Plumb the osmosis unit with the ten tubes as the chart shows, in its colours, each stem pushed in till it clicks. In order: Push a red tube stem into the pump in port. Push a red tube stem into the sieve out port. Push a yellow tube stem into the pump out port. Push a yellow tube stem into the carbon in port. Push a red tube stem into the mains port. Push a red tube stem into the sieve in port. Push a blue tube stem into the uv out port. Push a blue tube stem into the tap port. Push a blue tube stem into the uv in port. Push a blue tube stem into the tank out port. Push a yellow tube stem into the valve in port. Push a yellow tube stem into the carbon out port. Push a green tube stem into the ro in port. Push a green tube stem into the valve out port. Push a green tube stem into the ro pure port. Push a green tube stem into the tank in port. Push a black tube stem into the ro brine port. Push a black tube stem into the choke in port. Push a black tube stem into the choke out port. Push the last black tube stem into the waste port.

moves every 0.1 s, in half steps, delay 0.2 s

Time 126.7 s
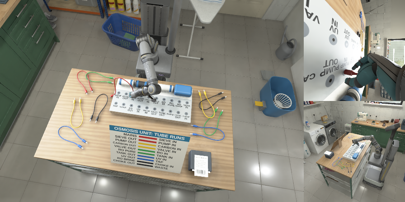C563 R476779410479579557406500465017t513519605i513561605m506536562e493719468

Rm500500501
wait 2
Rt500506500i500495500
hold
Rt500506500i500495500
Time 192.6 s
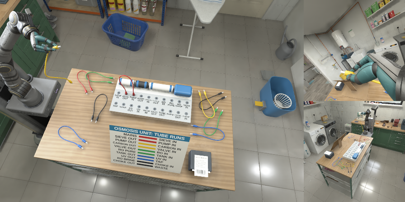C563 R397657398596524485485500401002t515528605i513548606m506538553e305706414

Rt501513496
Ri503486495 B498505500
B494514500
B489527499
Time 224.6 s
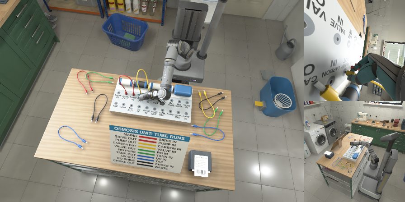C563 R488780407475572565406499465002t511529604i513549606m506538553e541722460

R499530502
R499528504
R499522504
R499514504
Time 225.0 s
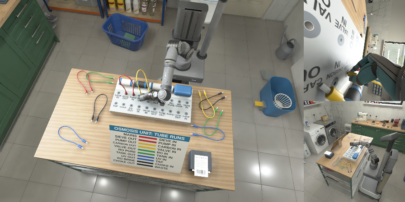C563 R489782406475572565406499465001t505530604i513549606m506538553e541723460

R497506503
hold
hold
hold
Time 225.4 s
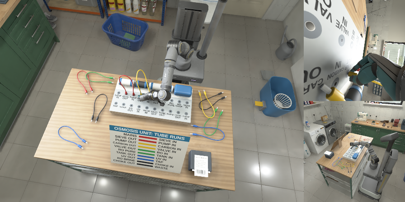C563 R488782406475572565406499465001t506529604i513548606m506538553e541723460

hold
R497506503t507523491i505475488
R497502503t502508498i501491497
Rt500499500i500501500
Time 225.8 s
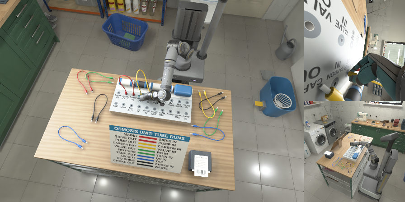C563 R488782406475572565406499465001t506529604i513548606m506538553e541723460

R497500503t500499500i500501500
R498498506493500496500t500499500i500502500
R499494504487500494500t500498500i500502500
R499488504487500494500t501495500i499506499m500500501
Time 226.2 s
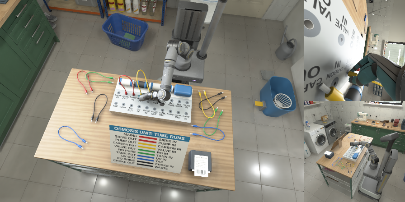C563 R488782407476572565406500465005t506527604i513551607m506538553e541722460

R497486503t504495500i499506499m500500503
Rt505497500i500504499m500499504
Rt505500500m500499506
hold
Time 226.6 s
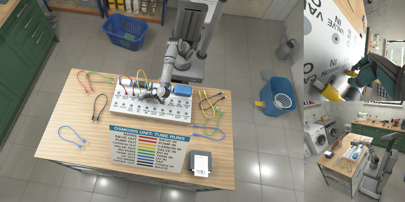C563 R488780407478577560406501465012t509522604i512556605m506537556e542720463

Rm500501503
Rt501500500i500499500m500500502
Rt501503500i500497500m499500503
Rt501504500i500495500
Rt500504500i500495500m500500501
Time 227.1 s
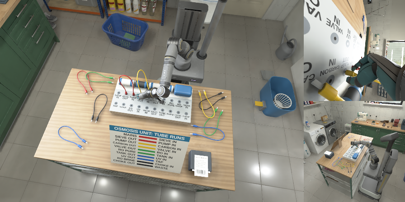C563 R488780407478577560406501465011t512523604i513556605m506537561e542720463

Rt500504500i500495500
Rt500499500i500495500
Ri500495500
Rt501504499i501496499
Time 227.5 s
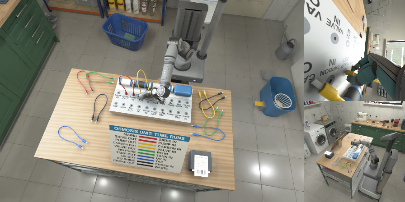C563 R488780407478577560406501465004t512526605i513550606m505536562e542720463

Rt501512497i502490496m500500498
Rt501514496i502488495m500500497
Rt501514496i502487495
Rm500500497
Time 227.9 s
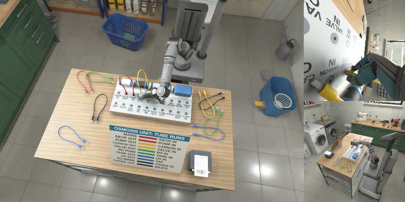C563 R488780407478576560406501465003t513527604i514548605m506537561e542720463

Rt501514496
Ri502486494m500500497
Rt502514495i503486494
Rt502517493i503483492m500500497
R500502500t503521491i504480490
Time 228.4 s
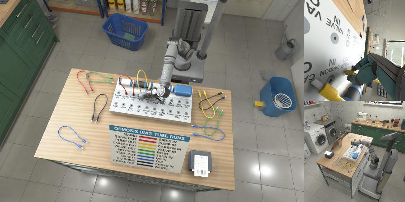C563 R488780407478577560406501465002t513528604i513548605m506537557e542720463

R502506501t503523490i502477488m500500498
R502510499t503525489i501475486m500501498
R501512498t505528487i505472484
R501514498t506528486
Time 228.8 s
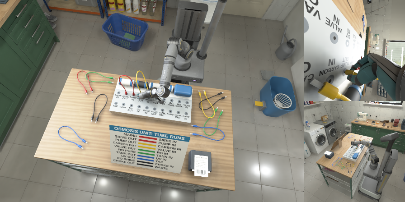C563 R488780407478577560406500465000t512529604i514548605m506537554e542720463

R502516499
R505516497
R508516494t506526487i505475485
R506518493
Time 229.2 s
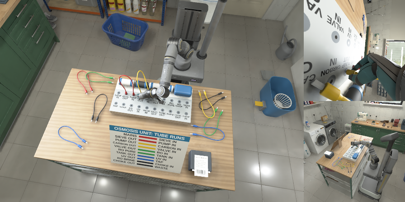C563 R488781408477576560406500465000t510533602i514544604m506538553e541720463

R504520495
hold
R503518490
hold
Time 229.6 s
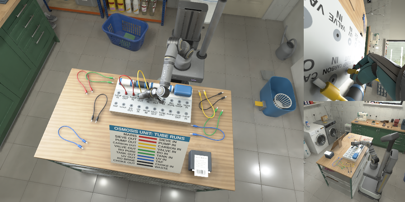C563 R488782409477576560406499465000t508536601i514544604m506538552e541720463

R505514489
R505508489
R505500489
hold
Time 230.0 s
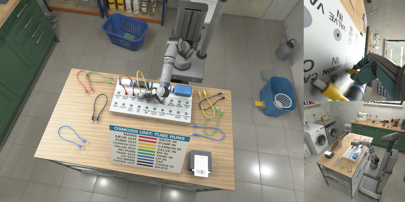C563 R487782409477576560406499465000t508536601i514544604m506538552e541720463

hold
hold
R505502489
hold
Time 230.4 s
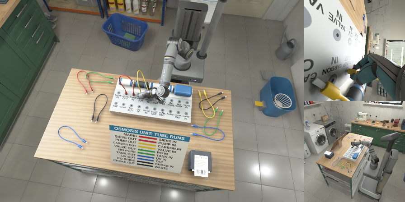C563 R487782409478576561406500465000t508536601i514544604m506538552e541720463

hold
Rt507519491i504479488
R505500489t505504498i501494496m500499504
Rt504488502i499511501m500499506
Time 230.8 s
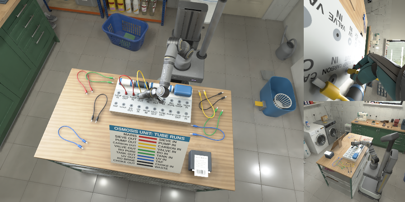C563 R487782409478576561406500465000t508536601i514544604m506538552e542720463

Rt504484503i499516502
Rt505483502i499516501m499500506
Rt502490501i499509500m500500503
R498496499495500496500t501497500i500502500m500500502
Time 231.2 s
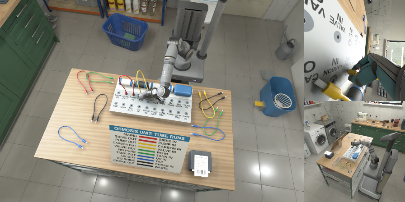C563 R488782407478576560406501465010t512523604i513556605m506537558e542720463

R500490500489500495500t499501500m500500502
R501484498487500494500m500500502
R501482498i500499500m500500502
R499488496496500499500
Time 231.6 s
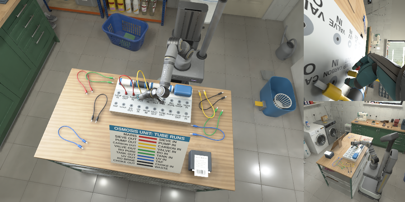C563 R488781407479579558406501465018t513518604i513561605m505537561e542719464

R499494498
R500498500
hold
hold
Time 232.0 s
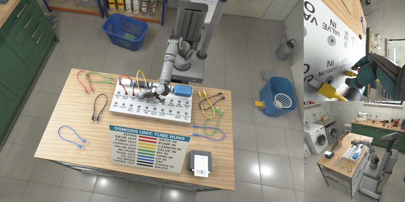C563 R488779407480581555406501465017t513519604i513560605m505537562e542718465

hold
Rt500504500i500495500
hold
Rt500504500i500495500
Rt500504500i500495500
Rt500504500i500495500
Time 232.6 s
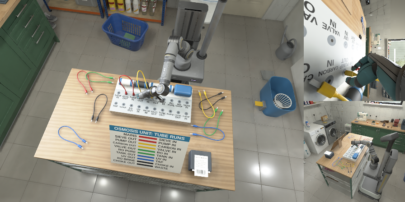C563 R488779407480581555406501465012t513522604i513556605m505537562e542718465

Rt500504500i500495500
Rt500504500i500494500
Rt500504500i501494500
Rt500501500i500497499
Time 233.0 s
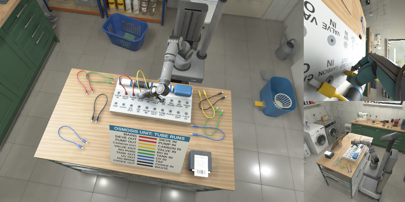C563 R488779407480581555406501465005t513526604i513551606m505537562e542718465

Rt501510497i502489496m500500499
Rt502518493i504482492m500500497
Rt502522490i504478489
Rt502522491i501477489m500500497
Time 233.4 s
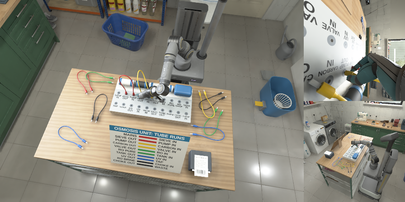C563 R488779407480581555406501465002t513528604i517549606m505537561e542718465

Rm500500497
hold
Rm500500497
hold
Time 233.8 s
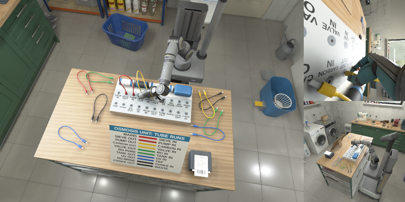C563 R488779407480581555406501465002t511527604i514547605m506537558e542718465

hold
Rm500500498
hold
R502498501
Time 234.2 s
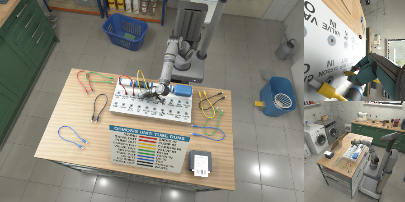C563 R488779407480581555406501465002t511527604i513547605m506537555e542718465

Rm500501498
hold
hold
hold
R501500502t505526489i505475487
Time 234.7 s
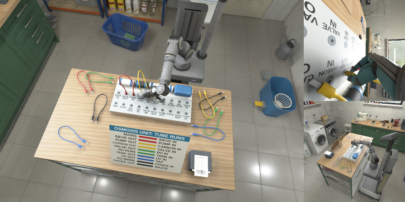C563 R488779407480581555406501465003t511527604i513548605m506538553e542718465

R501502504t505528487i506473485
R499504504
R498506501t505528487
hold
R500508500
R502510499
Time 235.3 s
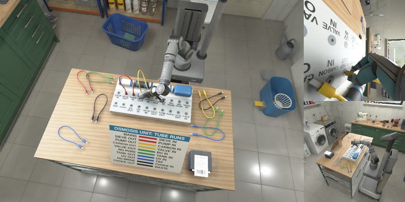C563 R488779407480581555406501465002t511528604i513548605m506538553e542718465

R504512499
R504514501
R503514505
R503516505
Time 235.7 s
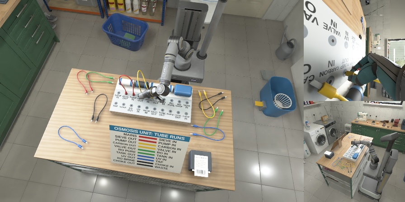C563 R489780407479581555406500465002t509528604i513548605m506538553e542719465

R500518506
R499518504
R497520503
R499522502
